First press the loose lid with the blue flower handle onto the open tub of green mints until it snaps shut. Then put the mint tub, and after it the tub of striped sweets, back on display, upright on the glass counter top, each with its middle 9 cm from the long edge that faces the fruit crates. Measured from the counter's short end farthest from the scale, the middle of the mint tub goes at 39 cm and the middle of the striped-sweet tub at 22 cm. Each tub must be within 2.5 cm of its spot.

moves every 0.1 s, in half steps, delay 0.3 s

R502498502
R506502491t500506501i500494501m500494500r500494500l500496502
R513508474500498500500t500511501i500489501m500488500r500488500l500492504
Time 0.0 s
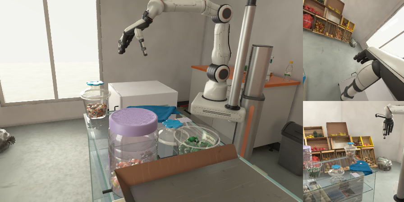C518 R469523554499600500407499537136t521485675i530648677m506649678r482650673l460647646e602464574

R523514454500494500500t500511501i500488501m500488500r500488500
R531520433500490500500t500512500i500489500m500488500r500488500
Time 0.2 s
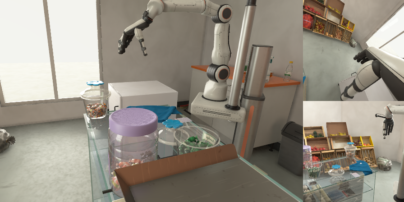C518 R469523554499600501407499537136t521485675i530648677m506649678r482650673l460647646e602464574

R536524417500488500500t500504501i500499500m500499500r500494500l501496502
R539526414500488500500t500517501i500492501m500496500r500495500l501493503
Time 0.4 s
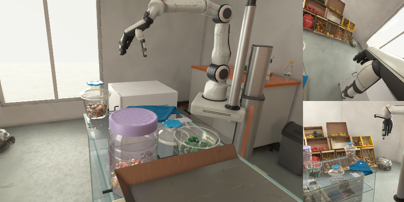C518 R471524550500600501407499536125t521493677i530639678m506640678r482641673l460641649e602464574

R540528412498486500500t500503500i500497500m500496500r500497500l500496502
R538528412498484500500t500500499i500498499l500496502
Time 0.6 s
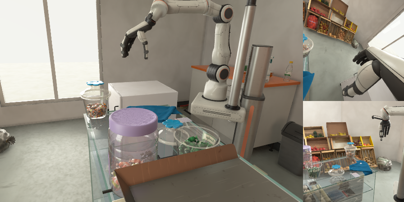C518 R474527542499600501405499532112t521500677i530633678m506634678r482634673l460639650e603464574

R538528412498482500500t500497499i500503499m500499500
R538528412498480500500t500514500i500495500m500496500
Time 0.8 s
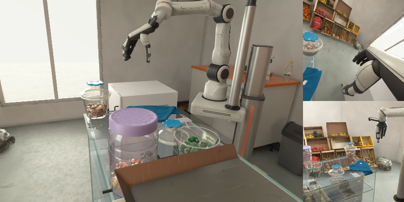C518 R479530532499600501404499528104t521507678i530631679m506634678r482632673l461635652e604464574

R540528412498480498500t500501500i500498500m500499500
R540528410496480497500t500496500
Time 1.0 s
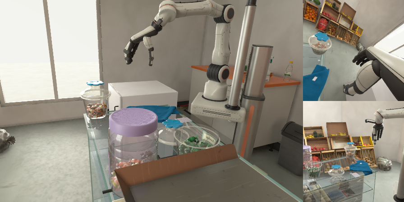C518 R483533521499600501402499522105t521504677i530630678m506630678r482630673l461633653e604464573

R538526412496480499500
R538528412498480500500
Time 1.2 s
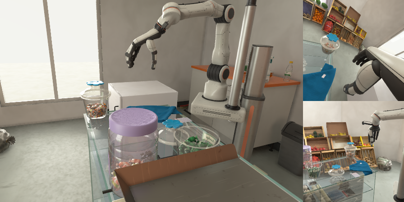C518 R487537511499600502401499514095t521512677i530628678m506629678r482630673l461632653e604464573

R538528410498480500500
R538528410498480498500
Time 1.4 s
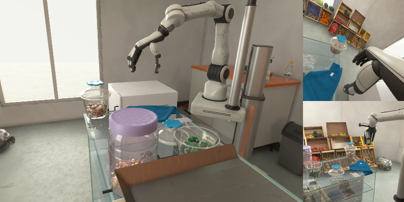C518 R491540501499600501400499507101t521506677i530628678m506629678r482630673l461632653e603464571

R536528411496480497500
R536530411496482499500
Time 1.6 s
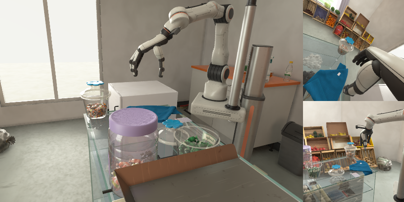C518 R495543491499600501400499499103t521504677i530629678m506629678r482630673l461632653e602465569

R538530412496482499500
R538530412498482500500
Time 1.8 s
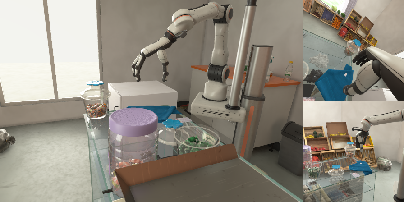C518 R499546481500600502400500491104t521504677i530629678m506629678r482630673l461632653e600465566

R535532413498484500500
R536534411496486499500
